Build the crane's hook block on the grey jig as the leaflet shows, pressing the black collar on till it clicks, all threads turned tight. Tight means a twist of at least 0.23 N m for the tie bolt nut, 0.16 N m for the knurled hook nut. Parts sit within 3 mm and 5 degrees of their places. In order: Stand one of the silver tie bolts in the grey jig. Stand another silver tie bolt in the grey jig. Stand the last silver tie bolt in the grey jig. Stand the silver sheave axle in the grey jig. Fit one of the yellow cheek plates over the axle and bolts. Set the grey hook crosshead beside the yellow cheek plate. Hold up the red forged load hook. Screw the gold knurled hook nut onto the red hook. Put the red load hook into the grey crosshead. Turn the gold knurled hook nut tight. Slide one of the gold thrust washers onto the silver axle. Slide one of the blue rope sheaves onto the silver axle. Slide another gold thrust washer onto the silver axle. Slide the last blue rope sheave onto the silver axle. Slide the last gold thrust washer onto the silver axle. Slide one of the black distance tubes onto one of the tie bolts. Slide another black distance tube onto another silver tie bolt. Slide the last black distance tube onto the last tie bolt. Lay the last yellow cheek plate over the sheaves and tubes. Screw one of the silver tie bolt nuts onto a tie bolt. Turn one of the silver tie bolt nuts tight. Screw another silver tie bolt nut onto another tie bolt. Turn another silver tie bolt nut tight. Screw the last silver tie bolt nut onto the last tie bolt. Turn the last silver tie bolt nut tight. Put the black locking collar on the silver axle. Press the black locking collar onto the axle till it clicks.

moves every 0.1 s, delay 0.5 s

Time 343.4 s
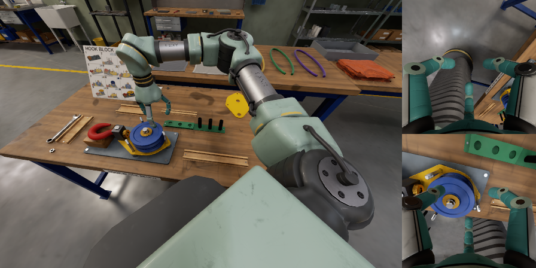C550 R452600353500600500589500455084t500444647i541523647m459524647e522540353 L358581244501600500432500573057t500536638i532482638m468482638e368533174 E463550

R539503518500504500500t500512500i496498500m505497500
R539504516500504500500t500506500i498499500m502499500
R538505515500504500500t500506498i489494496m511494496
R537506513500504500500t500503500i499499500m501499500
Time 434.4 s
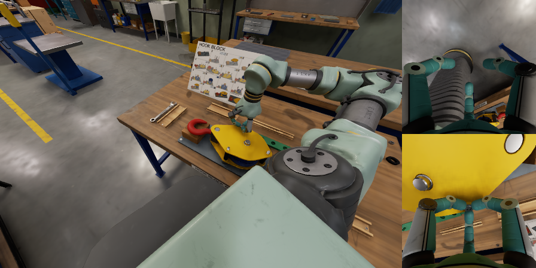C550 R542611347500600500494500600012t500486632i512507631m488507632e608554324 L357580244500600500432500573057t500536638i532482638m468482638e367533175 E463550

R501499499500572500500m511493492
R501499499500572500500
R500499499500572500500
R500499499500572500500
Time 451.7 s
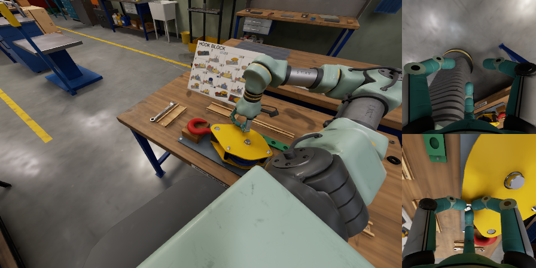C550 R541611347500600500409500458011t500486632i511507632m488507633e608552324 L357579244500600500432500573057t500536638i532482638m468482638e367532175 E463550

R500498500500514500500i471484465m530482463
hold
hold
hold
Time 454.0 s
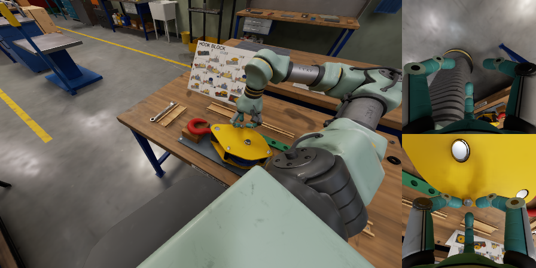C550 R541606347500600500416500554028t500478633i519511633m482511633e608553324 L357579244500600500432500573057t500536638i532482638m468482638e367532175 E463550

hold
hold
hold
R500499498
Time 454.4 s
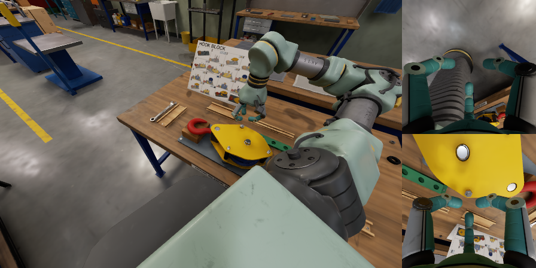C550 R541598347500600500416500554028t500478633i519511633m482511633e607554326 L357579244500600500432500573057t500536638i532482638m468482638e367532175 E463550

R500500498
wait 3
R501499498
hold
B500500501
B503496509
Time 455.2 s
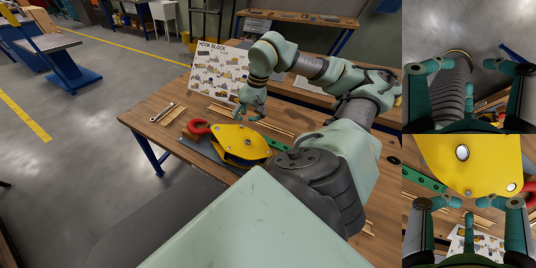C550 R541598347500600500416500554028t500478633i519511633m482511633e607554326 L357579244500600500432500573057t500536638i532482638m468482638e367532175 E463550

B507489525
B513482543
B517476558
B521472567
B522470571
R501499499 B521472569
B518475561
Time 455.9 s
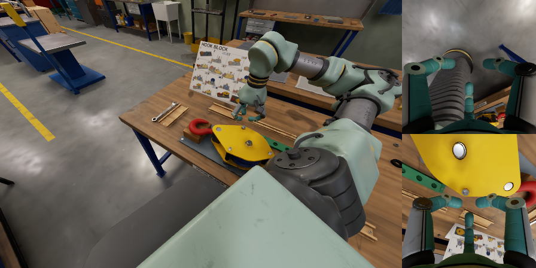C550 R541597347500600501416500554028t500478633i519511633m482511633e607554327 L357579244501600501432500573057t500536638i532482638m468482638e368532177 E463550

B514480549
B509487532
hold
hold
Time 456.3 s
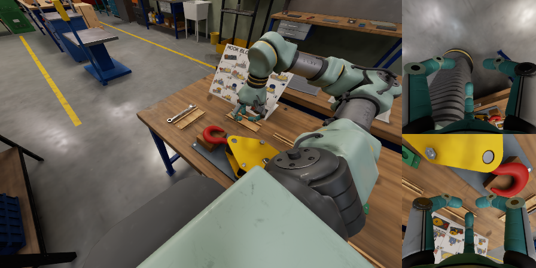C550 R541598347500600500416500554028t500478633i519511633m482511633e606554326 L357579244500600500432500573057t500536638i532482638m468482638e367532175 E463550

hold
hold
hold
hold
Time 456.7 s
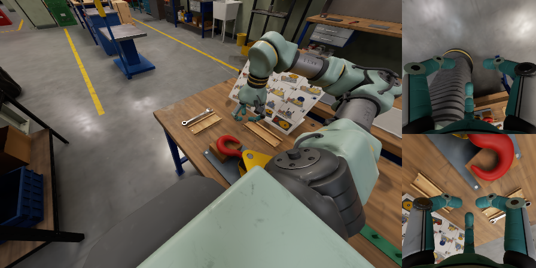C550 R541598347500600500416500554028t500478633i519511633m482511633e606554325 L357579243500600500432500573057t500536638i532482638m468482638e367532174 E463550

hold
hold
hold
hold
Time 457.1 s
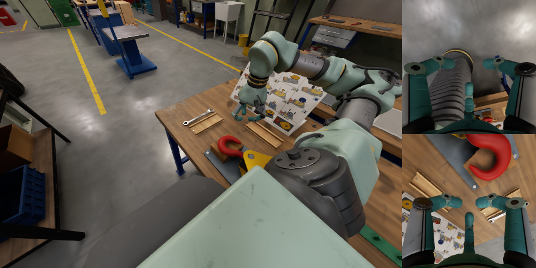C550 R541597347500600501416500554028t500478633i519511633m482511633e607554326 L358579244500600500432500573057t500536638i532482638m468482638e367532175 E463550

hold
hold
E497500
E479500
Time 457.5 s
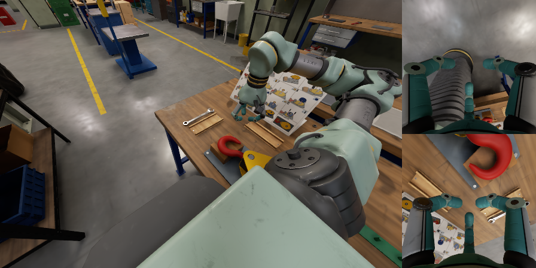C550 R541598347500600500416500554028t500478633i519511633m482511633e606554326 L357579244500600500432500573057t500536638i532482638m468482638e367532175 E463550

E449500
E415500
E391500
E385500
E400500
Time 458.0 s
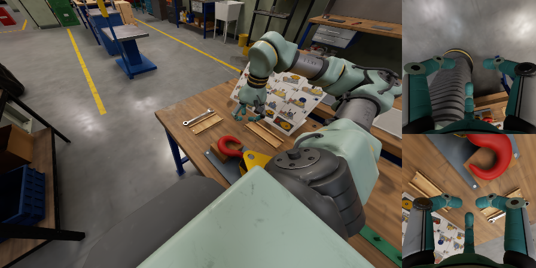C550 R541598347500600500416500554028t500478633i519511633m482511633e606554326 L357579244500600500432500573057t500536638i532482638m468482638e367532175 E463550

E433501
hold
hold
hold
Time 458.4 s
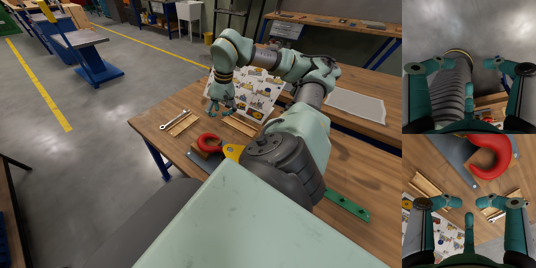C550 R508598354500600500404500530028t500478633i519511633m482511633e577554351 L358579206500600500415500553057t500536638i532482638m468482638e386532142 E448550

hold
hold
hold
R516499503500496500500
